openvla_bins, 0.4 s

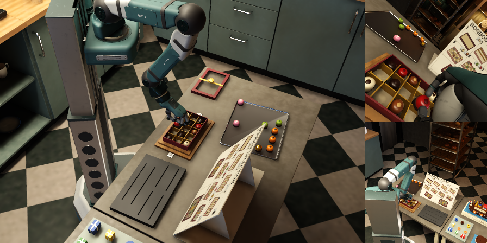R -22 11 1602, -2 70 71, 85 39 -36, 12, tips 17 27 106, 18 64 108, 6 44 67. Base. Camera 1231, 2 -70 -71

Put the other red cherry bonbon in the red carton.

119 140 139 128 132 130 27 128 128 128 128 128 128 128 128 128 128 128 128
